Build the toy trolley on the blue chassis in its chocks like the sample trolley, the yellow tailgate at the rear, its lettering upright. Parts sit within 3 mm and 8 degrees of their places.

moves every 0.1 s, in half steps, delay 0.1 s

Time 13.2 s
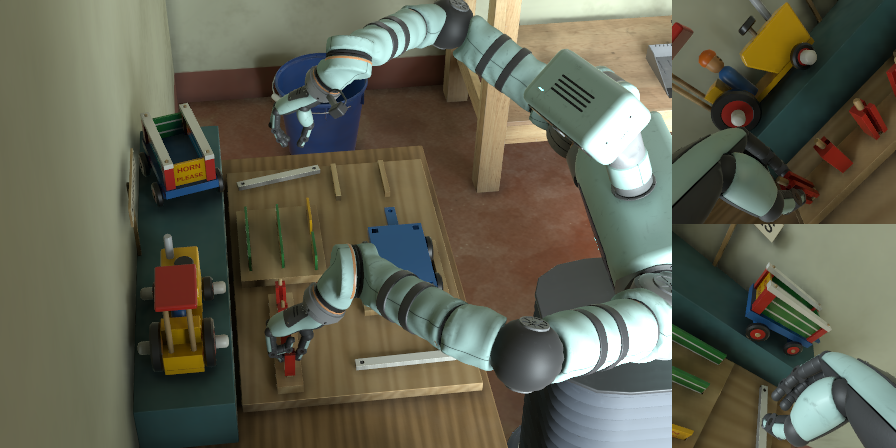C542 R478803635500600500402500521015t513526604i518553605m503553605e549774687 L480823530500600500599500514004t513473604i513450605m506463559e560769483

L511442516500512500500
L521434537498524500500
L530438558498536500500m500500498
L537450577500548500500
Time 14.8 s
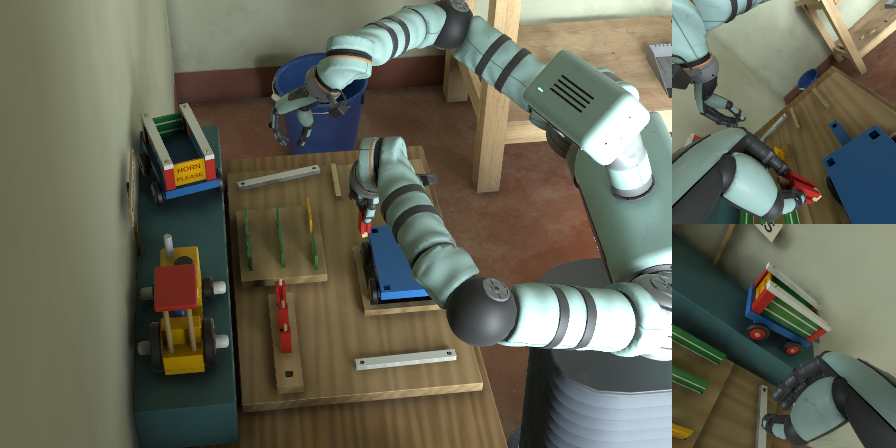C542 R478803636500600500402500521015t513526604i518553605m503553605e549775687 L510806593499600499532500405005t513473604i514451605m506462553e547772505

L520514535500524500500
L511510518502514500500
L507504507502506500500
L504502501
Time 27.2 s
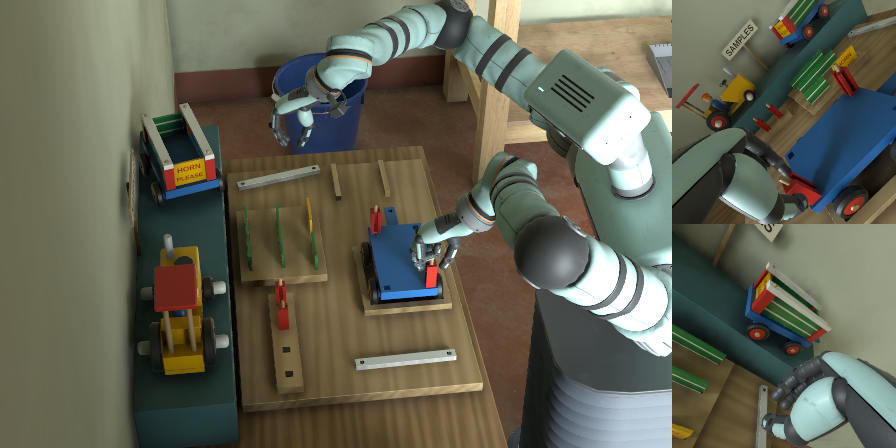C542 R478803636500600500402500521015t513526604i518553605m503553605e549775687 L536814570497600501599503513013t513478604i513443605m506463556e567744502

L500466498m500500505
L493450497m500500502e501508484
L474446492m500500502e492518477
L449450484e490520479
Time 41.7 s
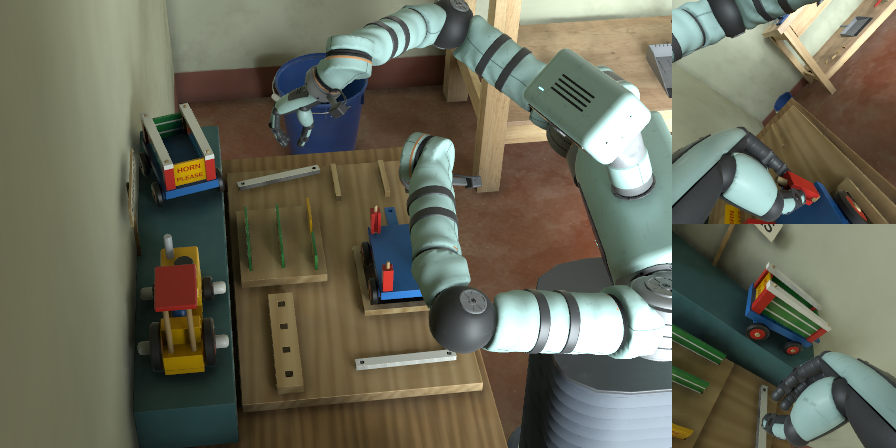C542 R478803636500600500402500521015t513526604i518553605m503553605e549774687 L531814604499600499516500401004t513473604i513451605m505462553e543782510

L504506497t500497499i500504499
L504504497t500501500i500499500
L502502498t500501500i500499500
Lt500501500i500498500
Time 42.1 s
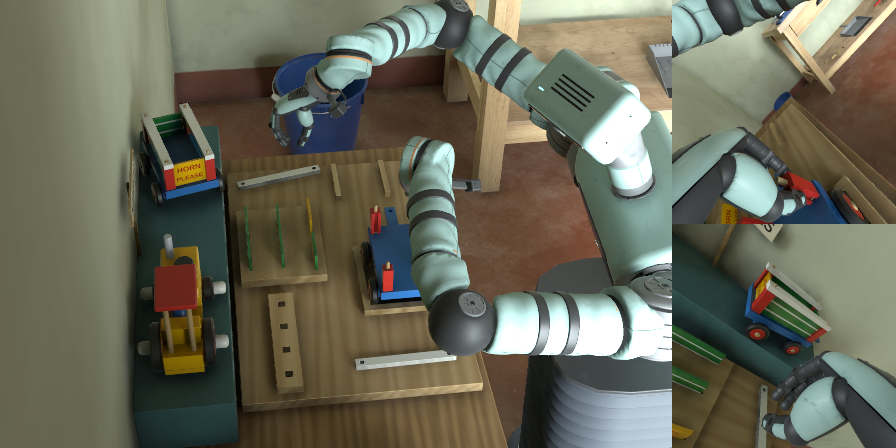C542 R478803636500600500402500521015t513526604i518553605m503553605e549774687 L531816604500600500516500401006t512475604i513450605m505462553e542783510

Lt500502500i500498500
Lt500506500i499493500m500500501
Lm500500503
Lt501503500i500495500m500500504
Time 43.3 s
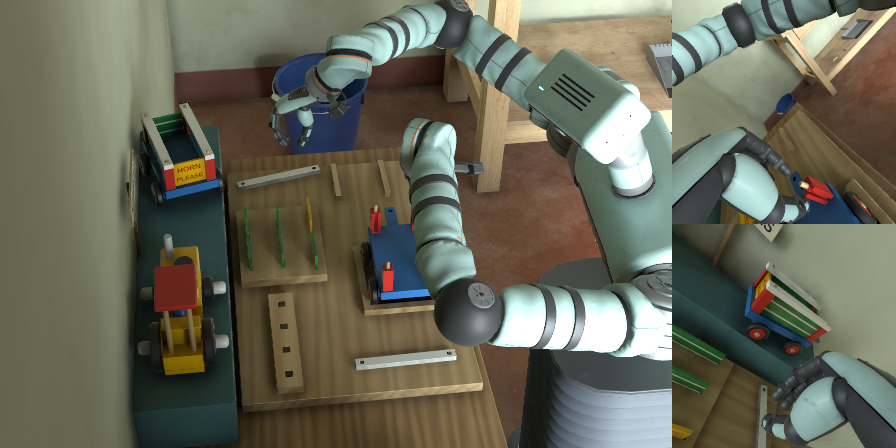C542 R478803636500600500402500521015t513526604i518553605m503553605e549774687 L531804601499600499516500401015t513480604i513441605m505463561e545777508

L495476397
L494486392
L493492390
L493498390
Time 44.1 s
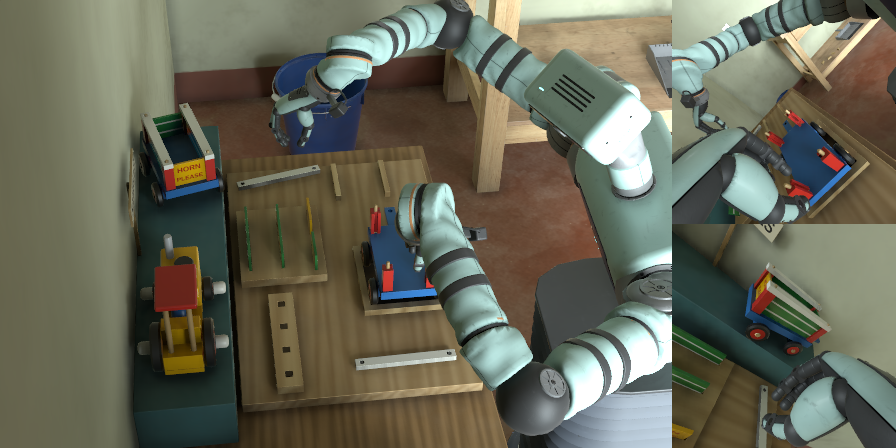C542 R478803635500600500402500521015t513526604i518553605m503553605e549774687 L528799556499600501515501401016t513480604i513441605m505463562e564781473

L493508402e554502458
L493508414e544502470
L496506428
L498506441
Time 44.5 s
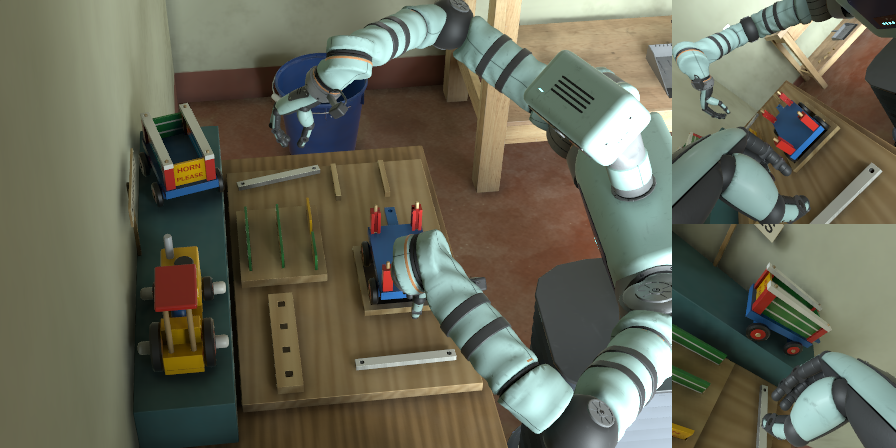C542 R478803635500600500402500521015t513526604i518553605m503553605e549775687 L526801534500600501515501401016t513480604i513441605m505463562e576783463

L498506456
L499502472
L501498484
L501498494
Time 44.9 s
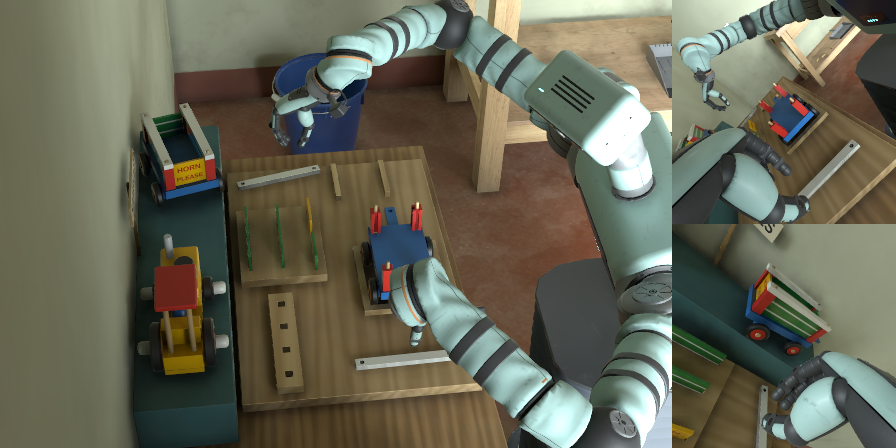C542 R478803635500600500402500521015t513526604i518553605m503553605e549775687 L525803524500600501515501401016t513480604i513441605m505463562e582784460

L502498498
hold
hold
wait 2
L503498504
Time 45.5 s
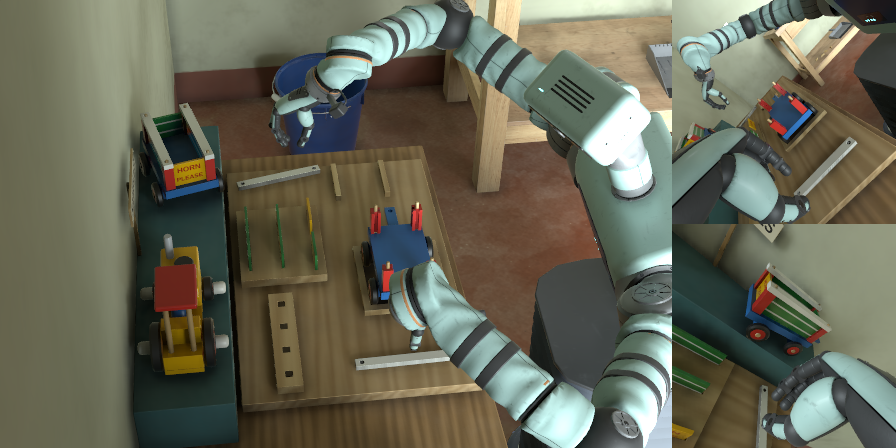C542 R478803635500600500402500521015t513526604i518553605m503553605e549775687 L525803523500600500515500401016t513480604i513441605m505463562e582784460

hold
hold
hold
B497503500
B488511500
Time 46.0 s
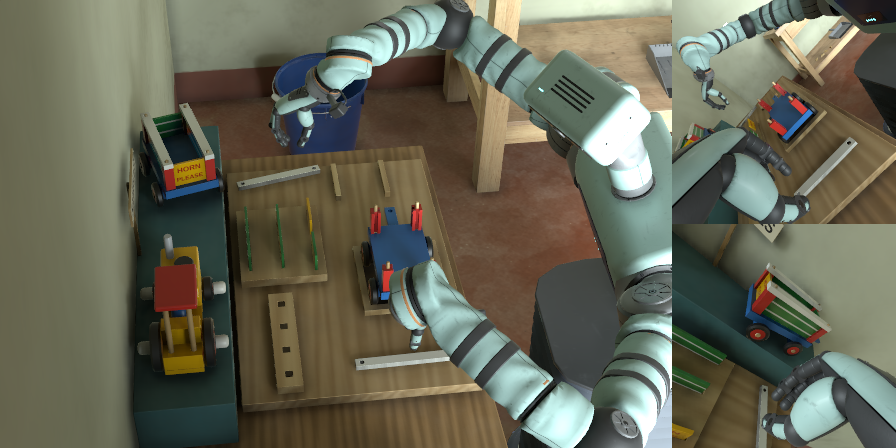C542 R478803635500600500402500521015t513526604i518553605m503553605e549775687 L525803523500600500515500401016t513480604i513441605m505463562e582784460

B480519500
B478522500
B483516500
L496500501
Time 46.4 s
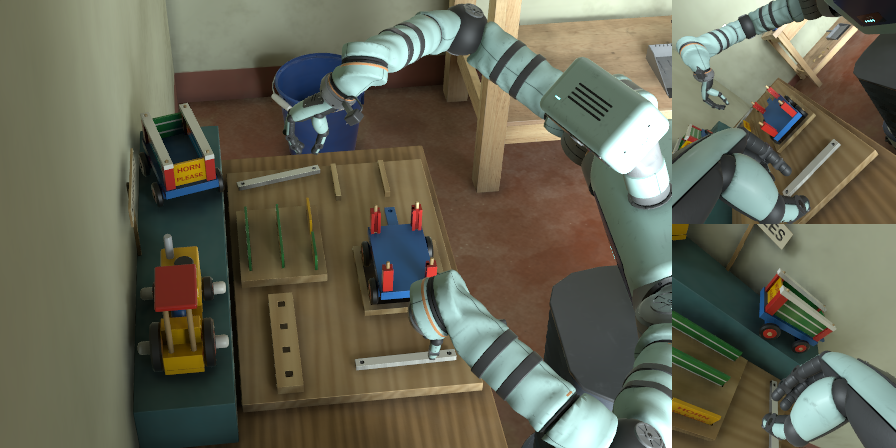C542 R487802629500600500402500521015t513526604i518553605m503553605e557774681 L534803517500600500515500401016t513480604i513441605m505463562e590783453

hold
hold
hold
hold
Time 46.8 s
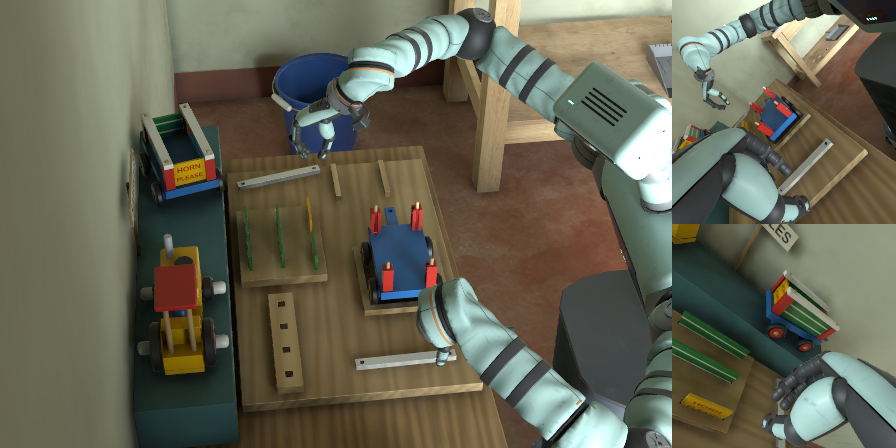C542 R487804628501600500402501521015t513526604i518553605m503553605e558775679 L533804516501600500515500401016t513480604i513441605m505463562e591784452

hold
hold
hold
hold
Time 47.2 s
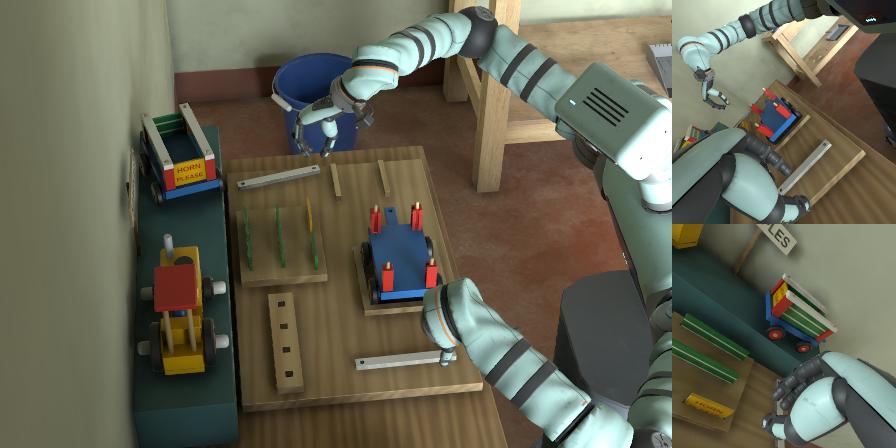C542 R488802627500600500402500521015t513526604i518553605m503553605e559775679 L535803515500600500515500401016t513480604i513441605m505463562e592784452

hold
R501500494500498500500
R493508485500494500500
R481520471500486500500
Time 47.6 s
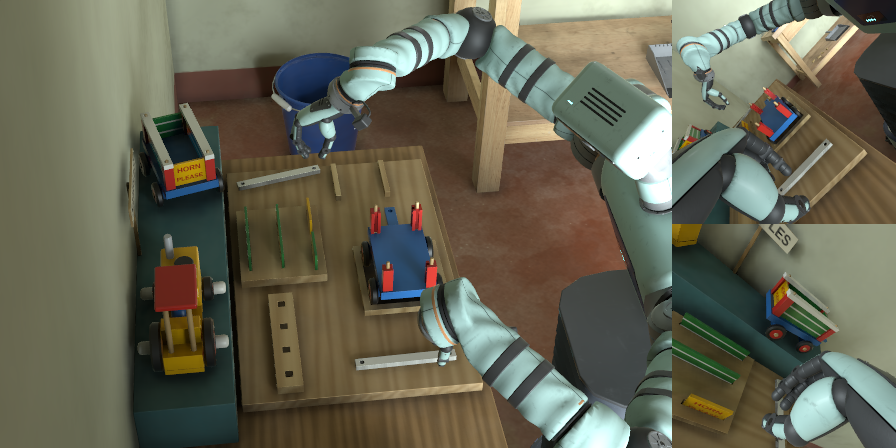C542 R488803627500600500402500521015t513526604i518553605m503553605e558775679 L535803515500600500515500401016t513480604i513441605m505463562e592784452

R473528458500480500500
R469536447500478502500
R466538441498476502500
R469536447498476500500
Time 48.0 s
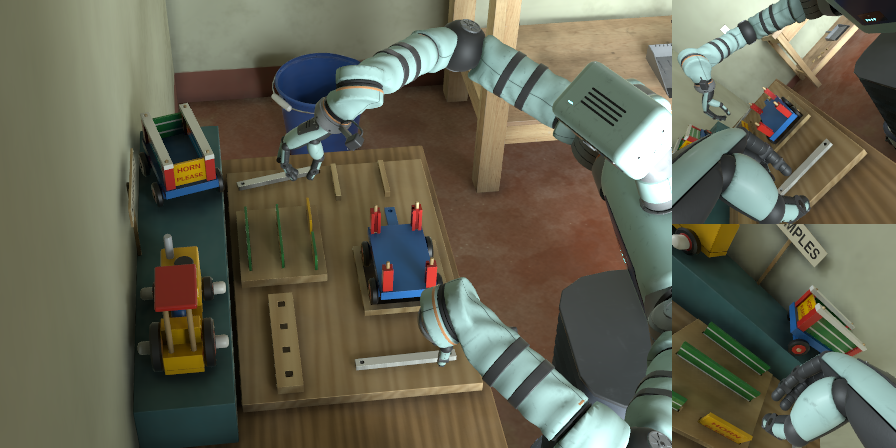C542 R482810618500600501400500507015t513526604i518553605m503553605e553779673 L535803515500600500515500401016t513480604i513441605m505463562e592784452

R472530456500480502500
R478524465500484502500
R485518472498488502500
R491510481498492502500
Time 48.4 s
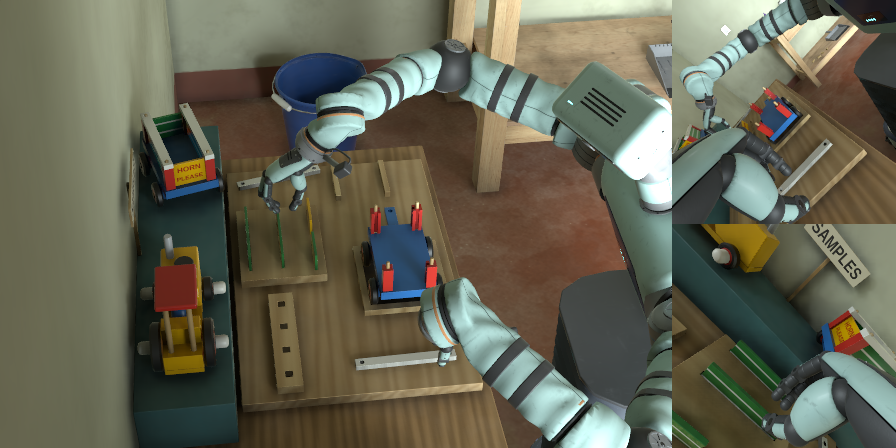C542 R475817607501600501400501492015t513526604i518553605m503553605e547784665 L535803515500600500515500401016t513480604i513441605m505463562e592784452

R494504491500496500500
R499500496500498500500
hold
hold
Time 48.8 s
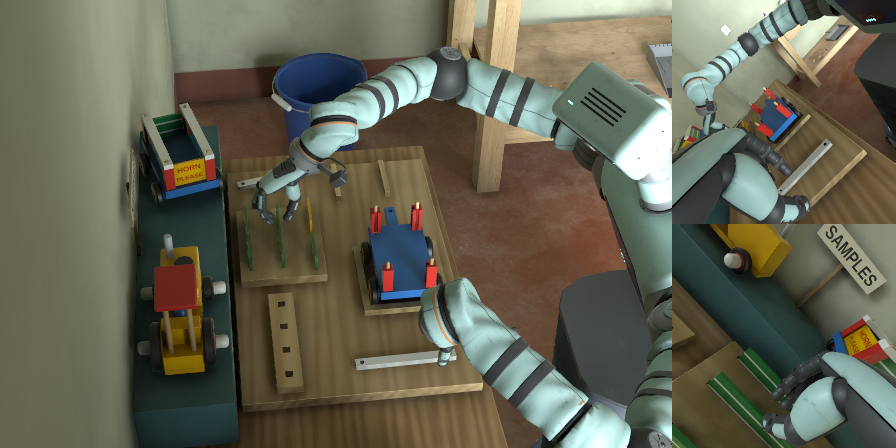C542 R473819604500600500401500488015t513526604i518553605m503553605e546785663 L535803515500600500515500401016t513480604i513441605m505463562e592784452

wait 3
R503498504
hold
hold
R502496502
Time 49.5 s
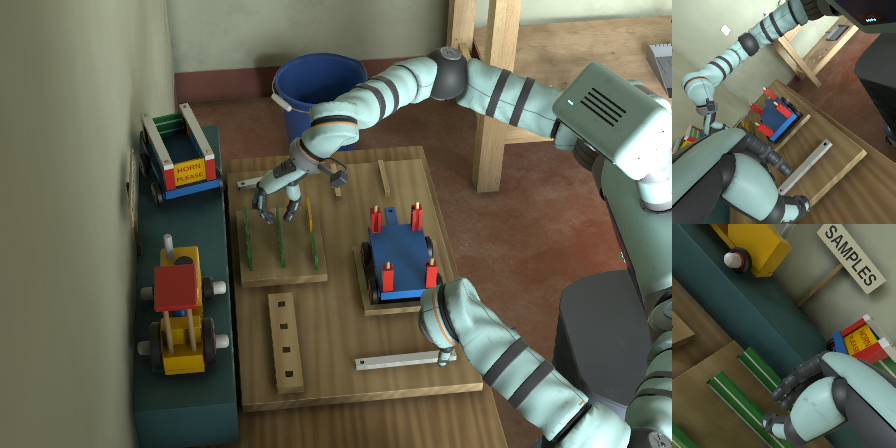C542 R473819605500600500401500488015t513526604i518553605m503553605e546786663 L535803515500600500515500401016t513480604i513441605m505463562e592784452

hold
R502498502
R502506502
R504514501
R504522499
R502528500
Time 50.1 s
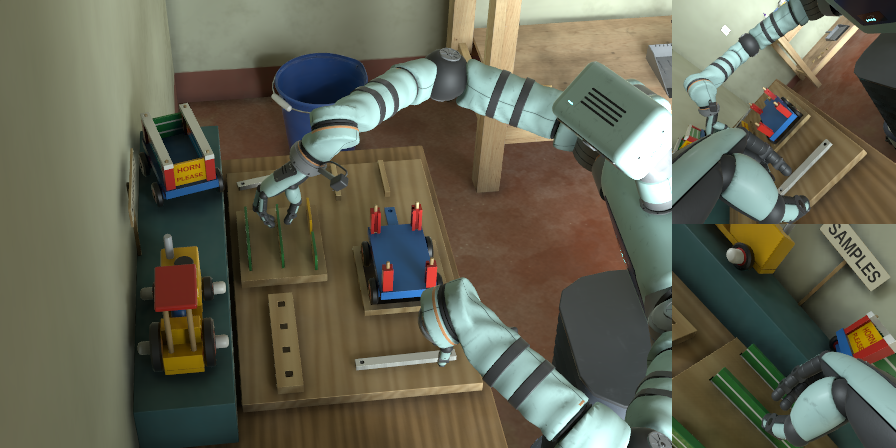C542 R473821605500600500401500488015t513526604i518553605m503553605e546786664 L535803515500600500515500401016t513480604i513441605m505463562e592784452

R502522500
R502510502
R502502502
hold
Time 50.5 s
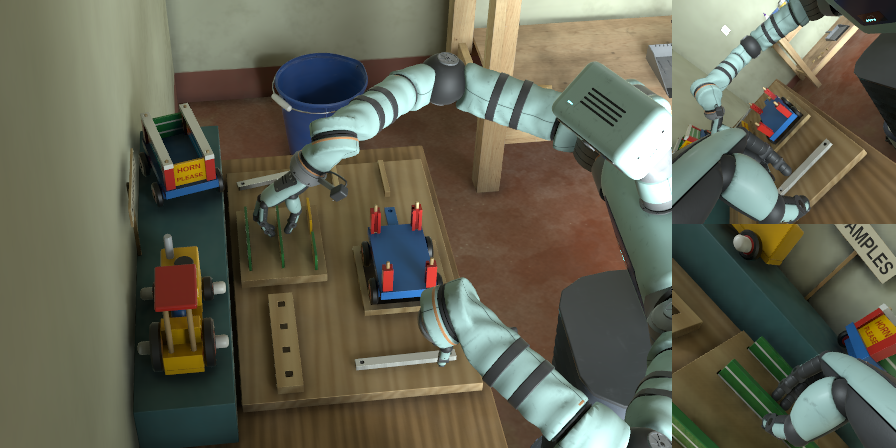C542 R473827605500600500401500488015t513526604i518553605m503553605e546789664 L535803515500600500515500401016t513480604i513441605m505463562e592784452

hold
Rt500503500i500496500m500496500
hold
Rt500503500i500496500m500495500
Rt500503500i500496500m500495500
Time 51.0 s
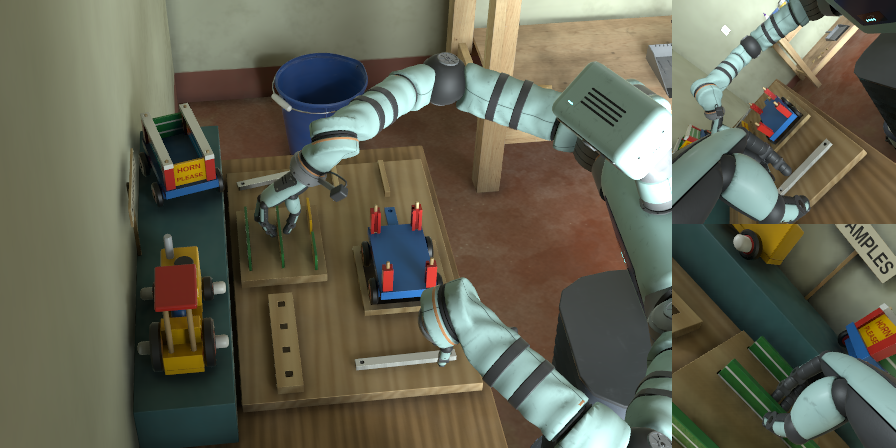C542 R473827605500600500401500488009t513528604i518550605m504550605e546789664 L535803515500600500515500401016t513480604i513441605m505463562e592784452

Rt500503500i500496500m500495500
Ri500495500m500495500
Rt500503500i500495500m500495500
Rt499500500i500498500m500499500
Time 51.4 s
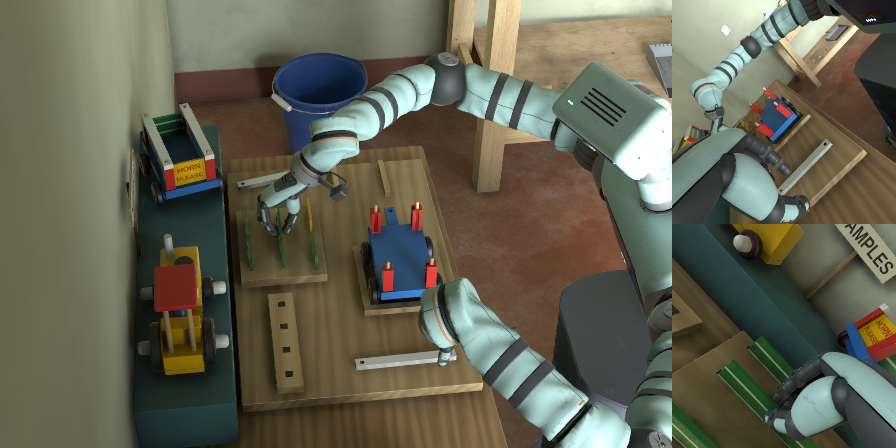C542 R473827605500600500401500488003t513530604i518545605m503545606e546789664 L535803515500600500515500401016t513480604i513441605m505463562e592784452

Rt500506498i500498498m500499498
Rt501511496i499495497m500498498
Rt501514495i499494497m500496498
Rt501512496
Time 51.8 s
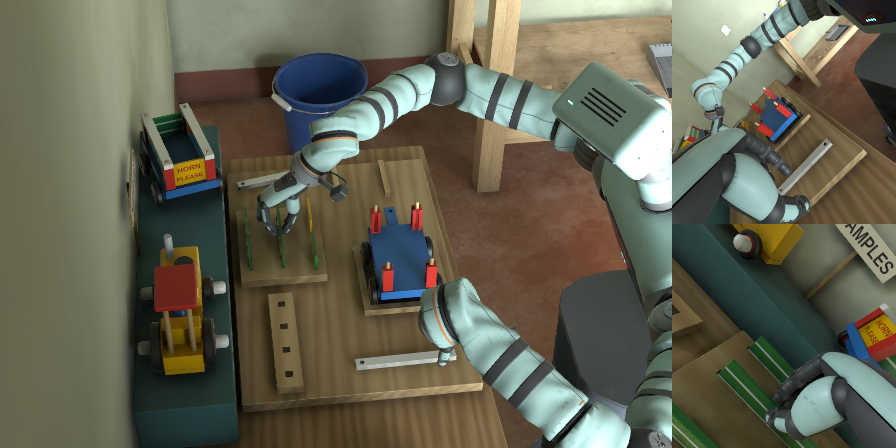C542 R473827605500600500401500488001t513532604i518544605m503545605e546789664 L535803515500600500515500401016t513480604i513441605m505463562e592784452

R504492501i500493497m501495498
R504486501
R502472502
R502456502
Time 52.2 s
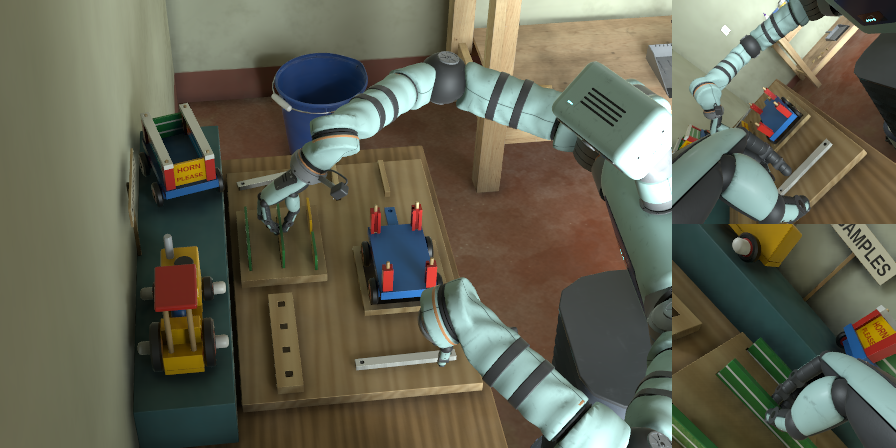C542 R473825605500600500401500488000t513532604i518544605m504545605e546788664 L535803515500600500515500401016t513480604i513441605m505463562e592784452

R514440498
R531430491
R552428485
R572434482
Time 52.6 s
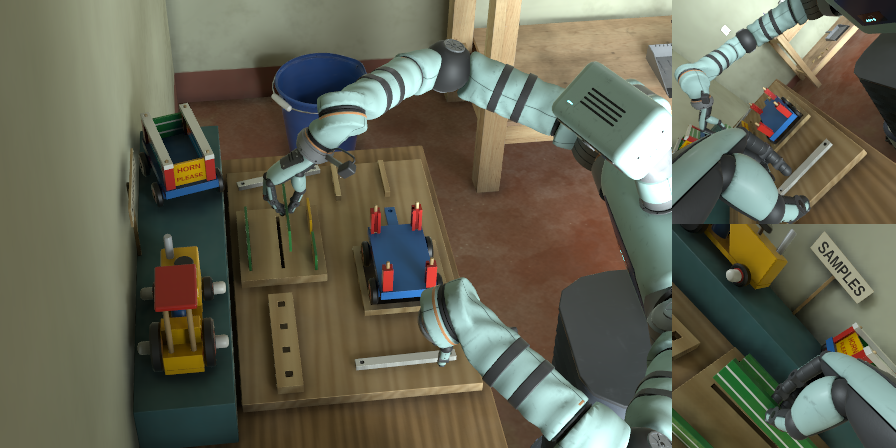C542 R478812603500600500401500488000t513532604i518544605m504545605e547782664 L535803515500600500515500401016t513480604i513441605m505463562e592784452

R583442478e514474512
R591450474
R595458474
R597464473
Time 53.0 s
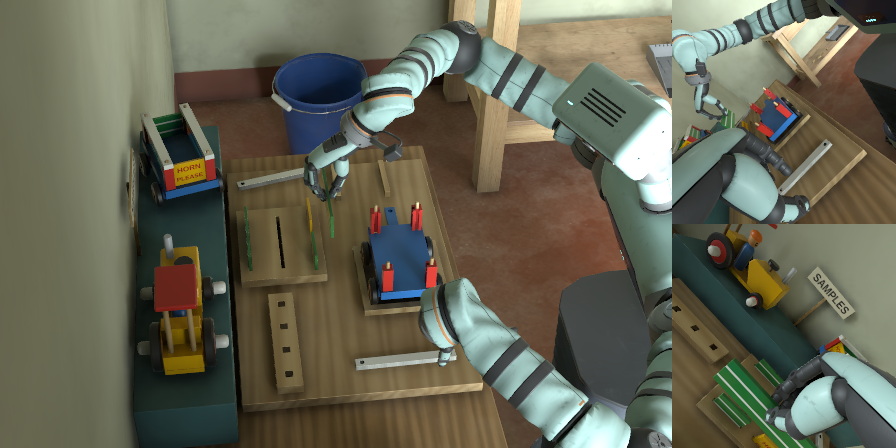C542 R496800598499600500401499488000t513532604i518544605m504545605e551774667 L535803515500600500515500401016t513480604i513441605m505463562e592784452

R599470473
R599474471500502500500
R593482472
R585492475
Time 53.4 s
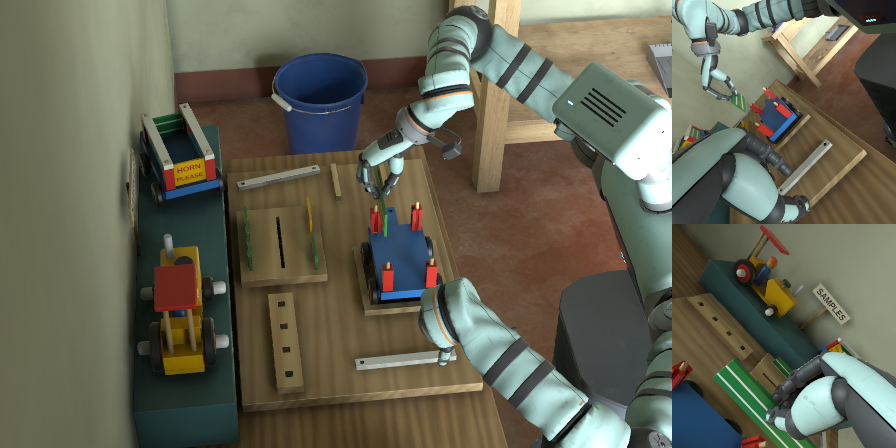C542 R517794591498600500401498489000t513532604i518544605m504545605e554767667 L535803515500600500515500401016t513480604i513441605m505463562e592784452

R572502482
R556510486
R537512490t502512496m500494497
R519512495
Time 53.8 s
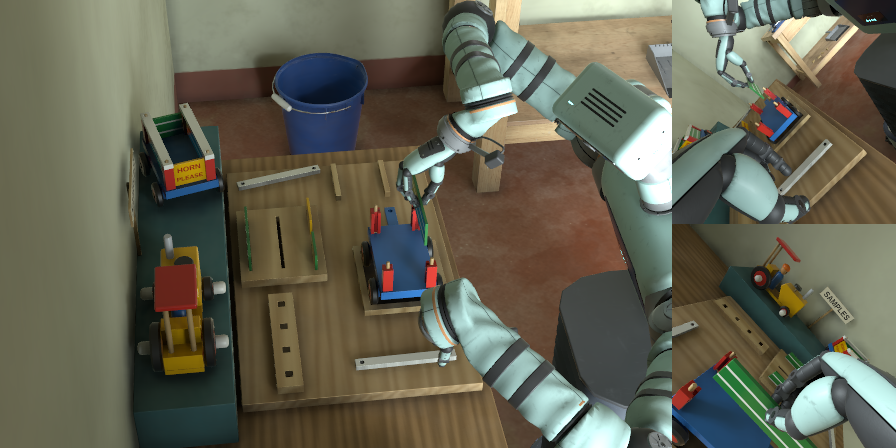C542 R531796587499600500401499489000t513532604i518544605m504545605e555763665 L535803515500600500515500401016t513480604i513441605m505463562e591784452

R508510499
R504504501
hold
hold
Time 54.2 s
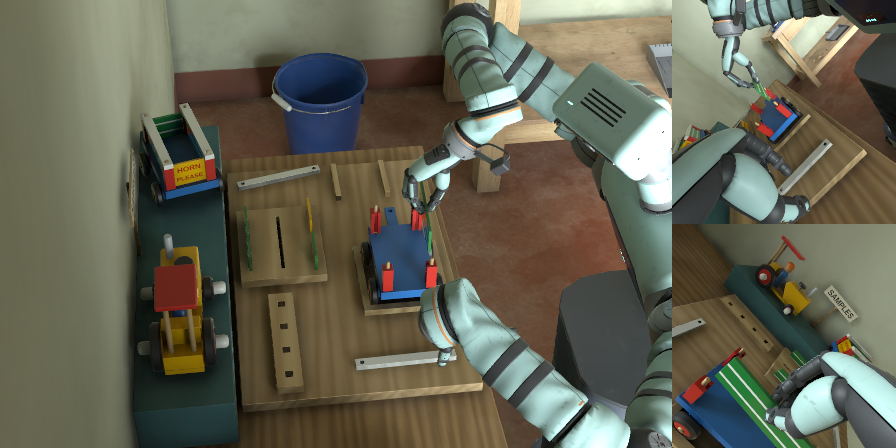C542 R533798587499600500401499489000t514532604i518544605m504544605e554763664 L535803515500600500515500401016t513480604i513441605m505463562e591784452

R503500504502494502500
R503504504503488504500
R502502502502490502500
R502500502
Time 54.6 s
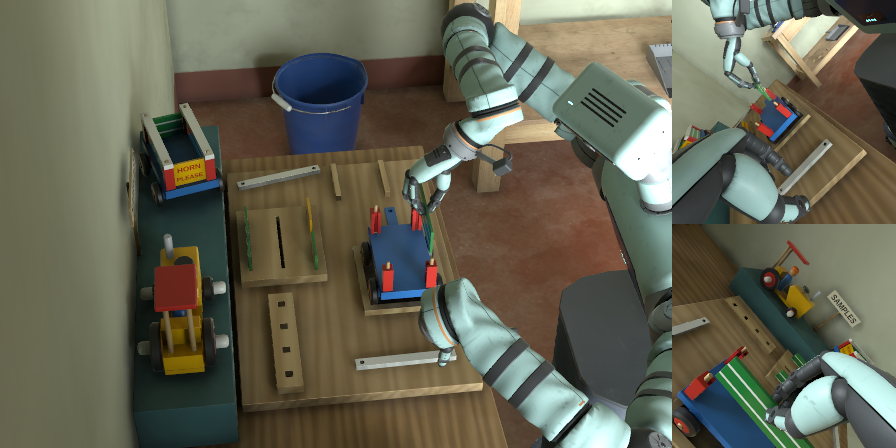C542 R533799587498600502401498483000t514532604i518544605m504544605e554764665 L535803515500600500515500401016t513480604i513441605m505463562e592784452

hold
hold
R502498502
R502502502
R502512502
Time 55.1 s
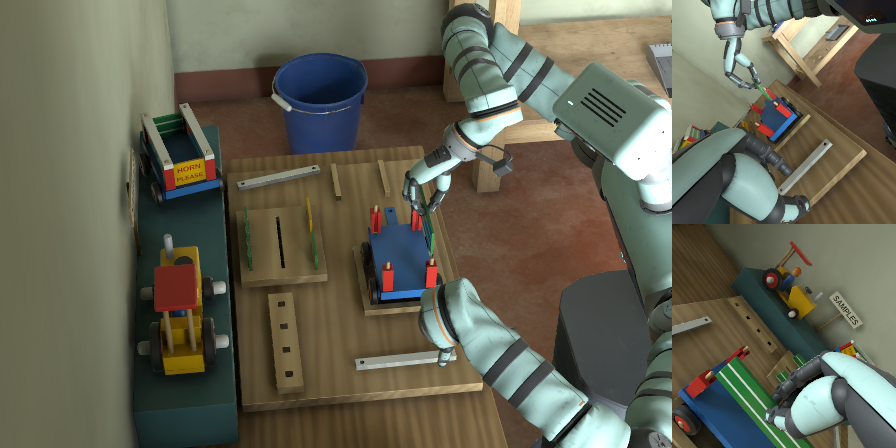C542 R533799587498600502402498482000t514532604i518545605m504544605e554764665 L535803515500600500515500401016t513480604i513441605m505463562e592784452

R502520502
R502520502
R502516502
R502508502
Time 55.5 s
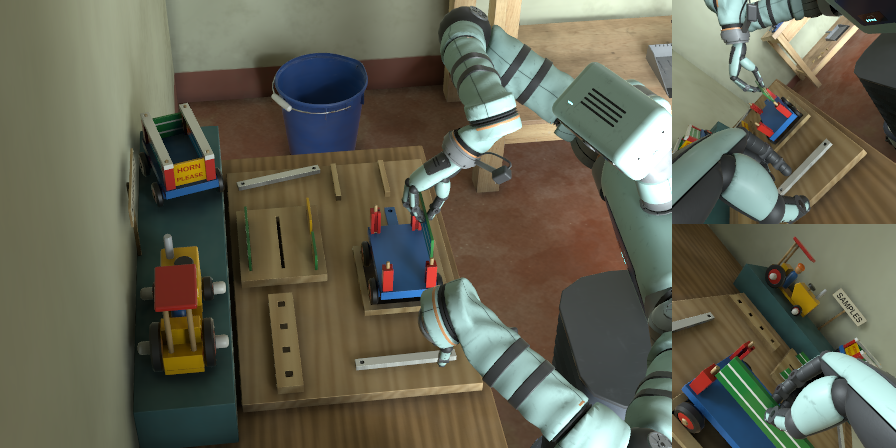C542 R533803587498600502402498482000t514532604i518545605m504544605e553766665 L535803515500600500515500401016t513480604i513441605m505463562e592784452

hold
hold
R502506502
R502514502e490520500
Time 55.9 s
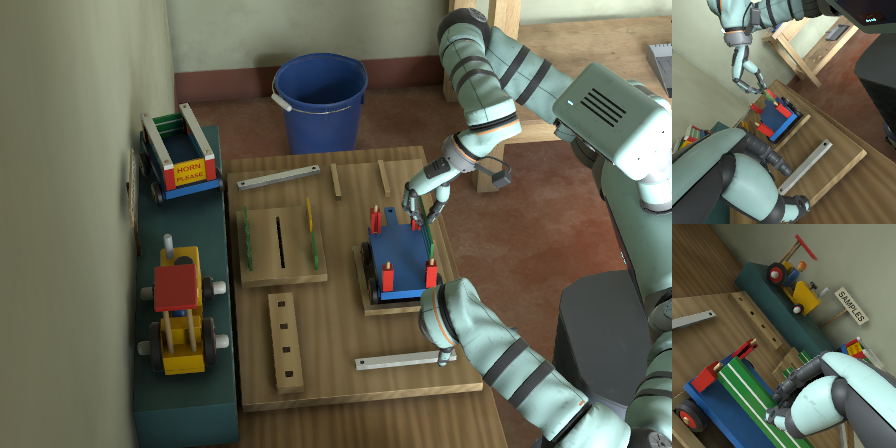C542 R533805587498600502402498482000t514532604i518545605m504544605e553767665 L535803515500600500515500401016t513480604i513441605m505463562e592784452

R500522502
R500528502
R502528502i499494498
R502522502t501509497i499495499m500496498
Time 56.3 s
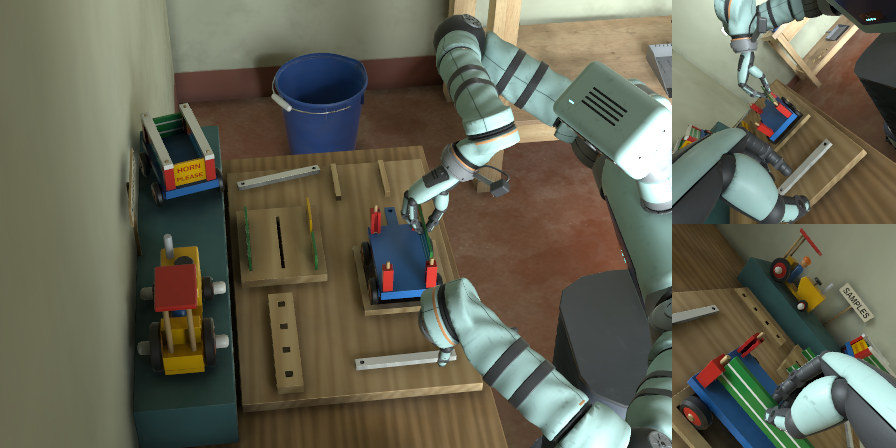C542 R533810587498600502402499482000t514532604i518545605m504544605e551771665 L535803515500600500515500401016t513480604i513441605m505463562e592784452

R502516502t500503499i500498499m500499499
R502510502t500499500i500500499m500501500
Rt500499500i500501499m500501500
Rt500498500i500502500m500502500
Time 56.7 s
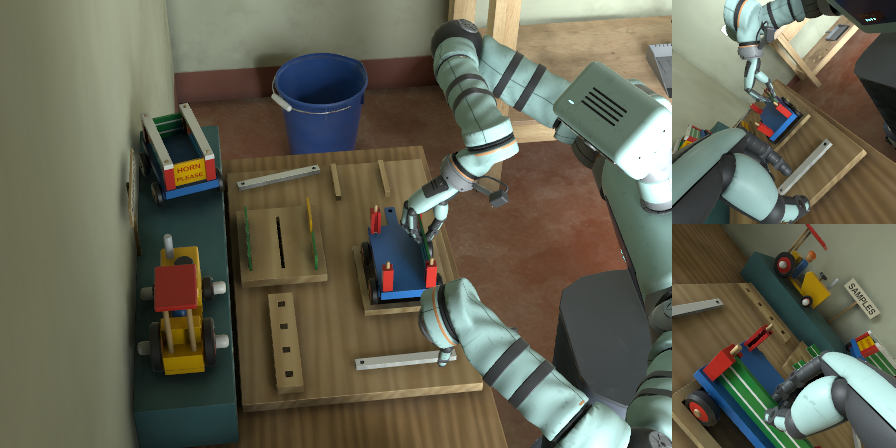C542 R533815587498600502402498482002t514531604i518545605m504545605e551773665 L535803515500600500515500401016t513480604i513441605m505463562e592784452

Rt500498500i500503500m500503500
Rt500495500i500505500m500506500
Rt500496500i500505500m500506500
Rt499498500
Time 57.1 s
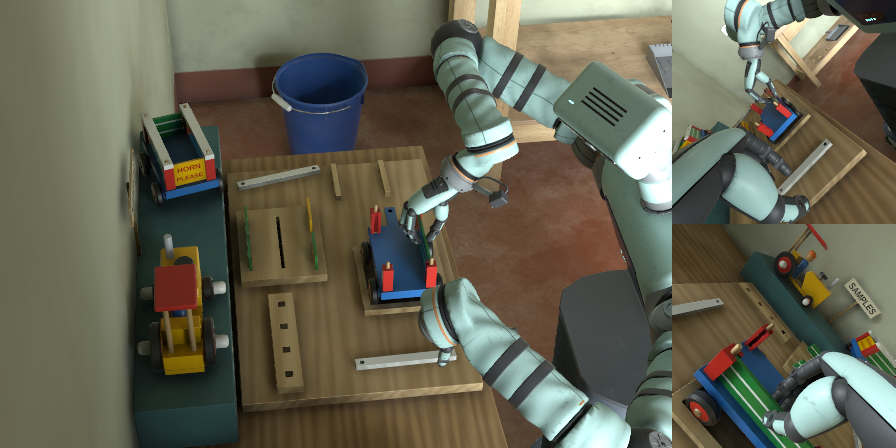C542 R533815587498600502402499482010t514527604i518550605m504550605e551773665 L535803515500600500515500401016t513480604i513441605m505463562e592784452

Ri500502501
R502490502
R502480502
R498462502
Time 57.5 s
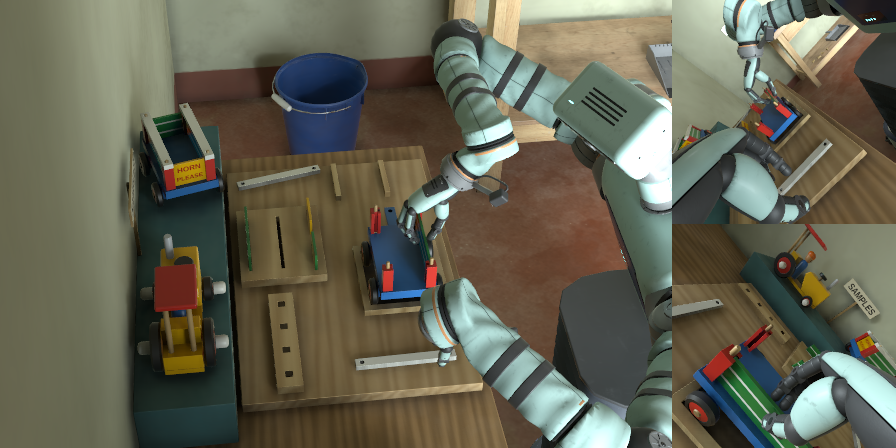C542 R533813587498600502402499482014t513526604i518553606m504553605e551772665 L535803515500600500515500401016t513480604i513441605m505463562e592784452

R492442503
R475438508498502502500
R451448512499502504500
R426466519499502506500
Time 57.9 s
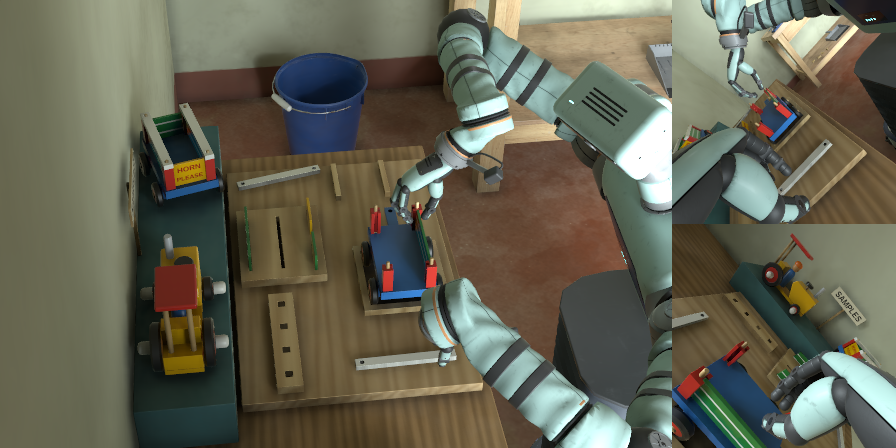C542 R528802588497600501401497483014t513526604i518552606m504553605e553768666 L535803515500600500515500401016t513480604i513441605m505463562e592784452

R406486522497502507500
R398502523497502507500
R399514525497502509500
R403524525498502511500
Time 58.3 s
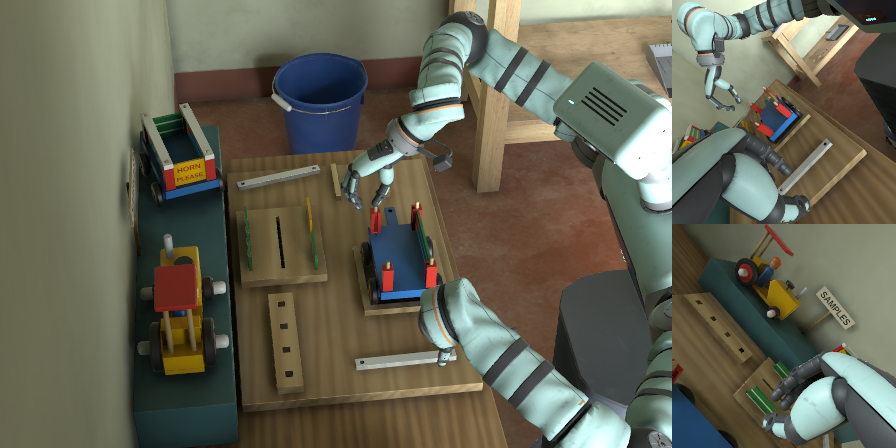C542 R507800592494600500401494485014t513526604i518552606m504553605e553770668 L535803515500600500515500401016t513480604i513441605m505463562e592784452

R403532525497502509500e479548494
R404538522497502509500
R404544520497502509500
R410544521497502509500
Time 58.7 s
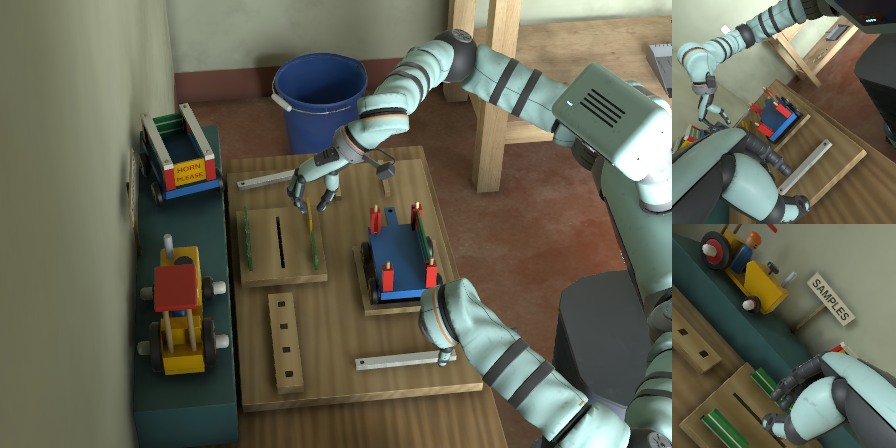C542 R485808597488599499402488486014t513526604i518552606m504553605e549779667 L535803515500600500515500401016t513480604i513441605m505463562e591784452

R418546520499502508500
R428546518499502508500
R440546514
R453542510499500504500
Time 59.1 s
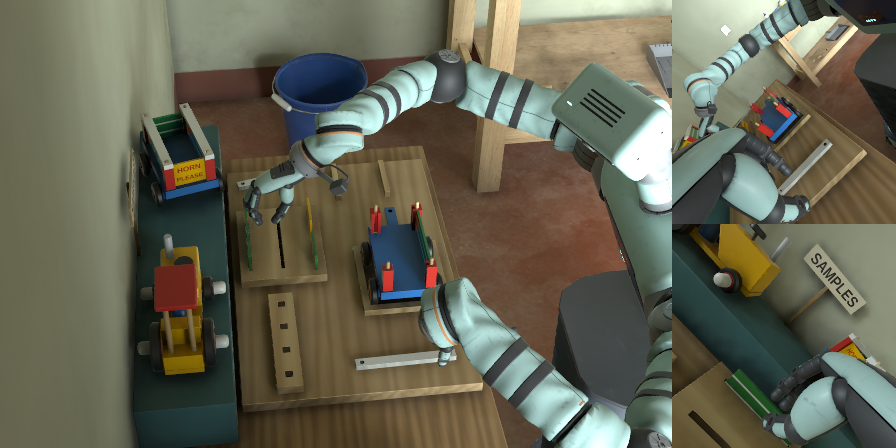C542 R467818601484599498402484488014t513526604i518552606m504553605e545787663 L535803515500600500515500401016t513480604i513441605m505463562e592784452

R469536507499502504500e491522483
R483526505499502504500e496512489
R494516501
R500508500
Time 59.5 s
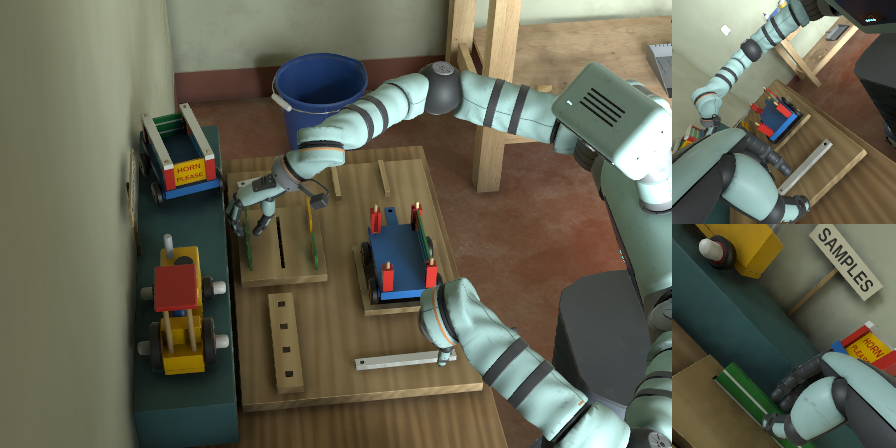C542 R460826603482598497402482488014t513526604i518552606m504553605e544791660 L535803515500600500515500401016t513480604i513441605m505463562e592784452

hold
hold
R502498502
Ri500498500
Rt500505500i500494500m500495500
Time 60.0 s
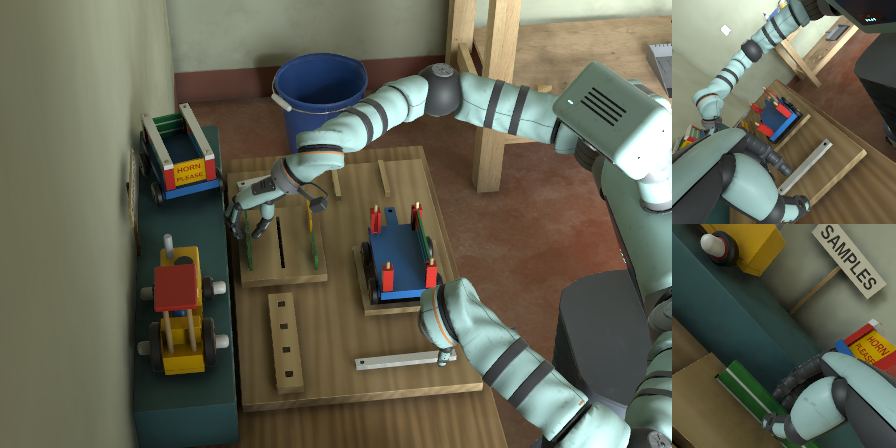C542 R460827602482598497402482488014t513526604i518552606m504553605e544792660 L535803515500600500515500401016t513480604i513441605m505463562e592784452

hold
Ri500493500m500495500
Rt500504500i500493500m499495500
Rt500504500m499495500
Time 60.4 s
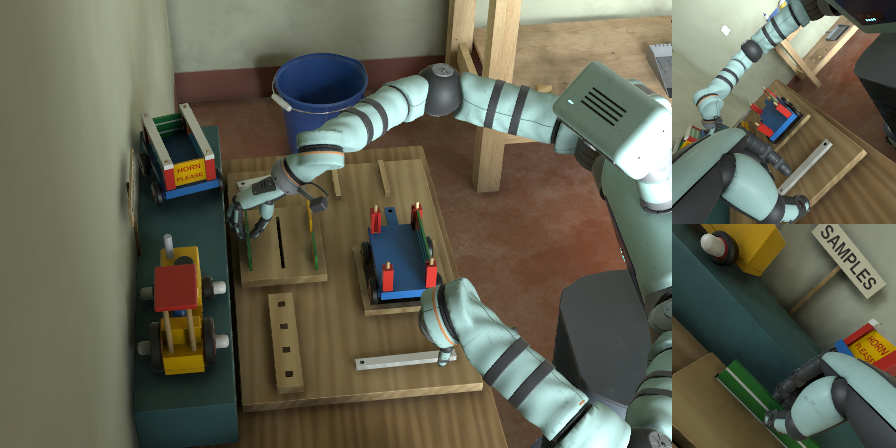C542 R460827602482598497402482488005t513530604i518547606m504548605e544792660 L535803515500600500515500401016t513480604i513441605m505463562e592784452

Rt500499500i499497499m500495500
Rt501505498i499495498m500499499
Rt501512495i499493497m500499498
Rt502517494i499493497m500498498
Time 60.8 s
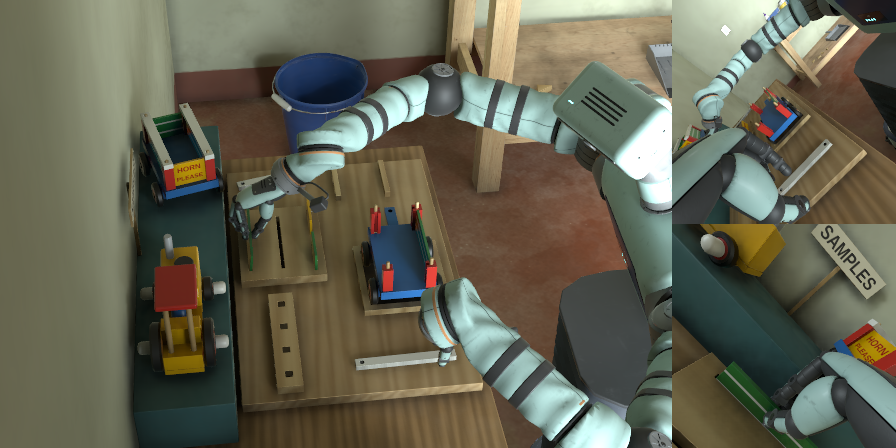C542 R460827602482598497402482488002t513529605i518542605m503544606e544792660 L535803515500600500515500401016t513480604i513441605m505463562e592784452

hold
R502492502
R502484502t502514495
R502472502
